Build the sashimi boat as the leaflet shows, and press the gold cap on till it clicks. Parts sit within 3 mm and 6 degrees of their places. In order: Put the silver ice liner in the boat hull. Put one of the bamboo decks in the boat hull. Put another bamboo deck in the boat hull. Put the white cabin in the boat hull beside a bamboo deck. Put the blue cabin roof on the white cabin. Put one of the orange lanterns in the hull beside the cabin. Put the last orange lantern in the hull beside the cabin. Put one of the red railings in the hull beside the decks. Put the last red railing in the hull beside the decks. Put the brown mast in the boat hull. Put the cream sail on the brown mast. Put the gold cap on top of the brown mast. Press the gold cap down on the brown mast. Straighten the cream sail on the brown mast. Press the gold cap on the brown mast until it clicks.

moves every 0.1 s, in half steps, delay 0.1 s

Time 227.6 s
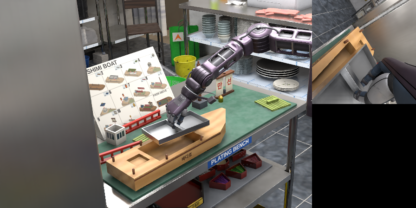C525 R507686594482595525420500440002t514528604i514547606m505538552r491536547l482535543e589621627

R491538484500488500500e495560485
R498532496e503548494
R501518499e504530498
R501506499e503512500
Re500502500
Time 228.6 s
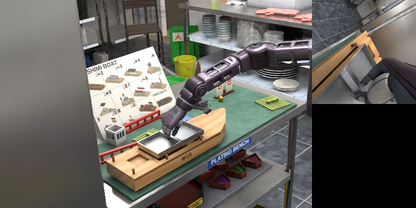C525 R504694589480595523425500433002t514528604i514547606m505538552r491536547l482535543e587634623

hold
hold
hold
R503500497499496504500
R503502497499492507500
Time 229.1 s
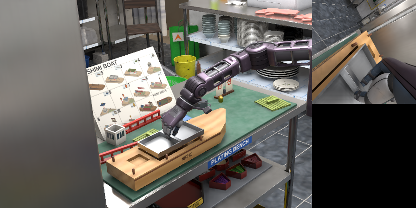C525 R504694589480595523425500433002t514528604i514547606m505538552r491536547l482535543e587634623

Re509520508
R500502500
R501506499
R501508499e504518498
R503508497e504522498
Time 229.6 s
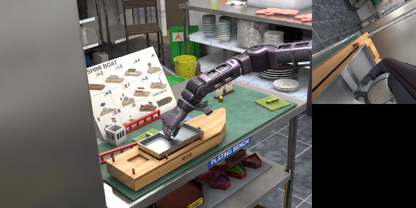C525 R504695589476595522428498431002t514528604i514547606m505538552r491536547l482535543e589638624

R501510499e505524497
R501514499e503522494
R501520499e505526494
R501522496e502526491
R501524499e502524491
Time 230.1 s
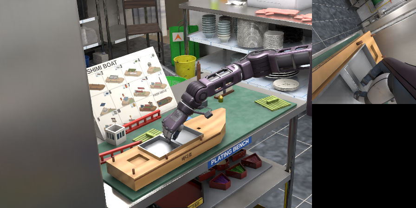C525 R504699589476595522428498431002t514528604i514547606m505538552r491536547l482535543e590643623

R501522499
R501520499
R501514499
R501508499
hold
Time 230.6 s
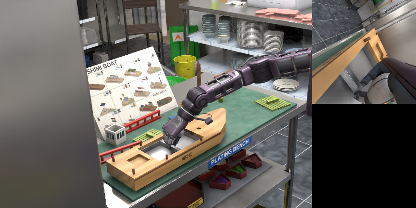C525 R504704589476595522428498431002t514528604i514547606m505538552r491536547l482535543e590648621

hold
R501500499t501514496i502486495
Rt500505499i500495499
Rt500499500i500501500
Rt500497500i499503500
Rt500495499i500505499
Rt500489500i499513499m500499504r500500501l500499503
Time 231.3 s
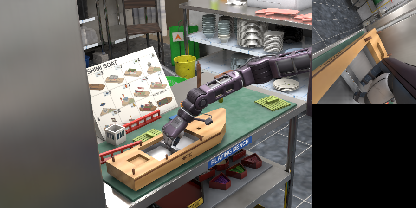C525 R504705589476595522428498431006t514525604i514549606m505538552r491536547l482535543e590648621

Rt500492500i499511499m500499503r500498505
Rt499496501i499507500m500499507r500499504l501498505
Rt499501500m500499506l500500503
Rm500500505r500498503l500500502
Rm500500503r500498503l500500501
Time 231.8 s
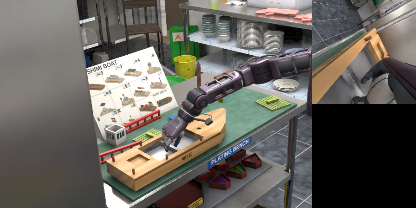C525 R504705589476595522428498431017t513518605i513560606m505536560r491535551l482533547e590648621

Rl500500501
R501494499
R501476499m500500501r500501501l501500501
R501452499
R510424501500504500500
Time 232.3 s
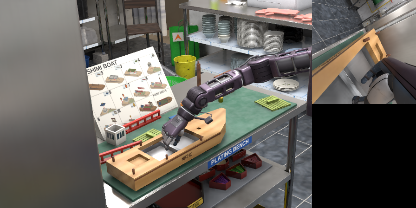C525 R504702589476595522428498431017t513519604i513560606m506536562r491533555l482533549e590647621

R523408507497510497500r500501501l500500501
R551416521494518495500
R577438534493522493500l500499501
R597468544491528492500e565482583
R603490547490530493500e575496578
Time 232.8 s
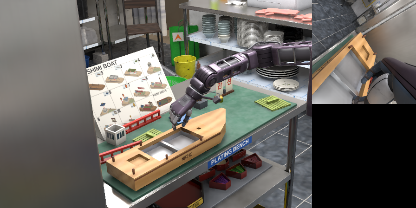C525 R515685594481596521420498440017t513519604i513560606m506536562r491534556l482533550e595638633

R603502547488532492500e577504570
R602506548487532491500
R598504550487534491500
R595502553485534492500
R591502555487536494500
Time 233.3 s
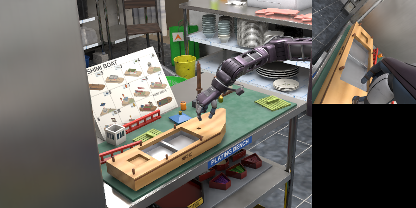C525 R539684606491599515407497464017t513519604i513560606m506536562r491534556l482533550e614639650

R588502558487536494500
R585500558486536495500
R582496558484534497500e598494529
R580496558484536497500e602492524
R578496560486536498500e599488516
